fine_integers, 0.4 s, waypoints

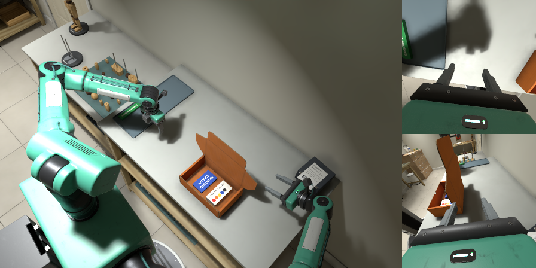R 671 -159 168, -15 93 -35, 99 15 -1, 60. L 472 384 123, 0 0 -100, 14 -99 0, 68. Base. Camera 88 -427 1380, 35 43 -83, 79 -62 0
67083,-15948,16760,-13314,-15460,-9216,5961,47154,38356,12254,31297,2174,68,6849,0,0,0

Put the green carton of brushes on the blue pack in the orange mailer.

67084,-15937,16771,-13322,-15464,-9208,5961,45361,53982,12205,31333,2388,20,6549,6,5,3
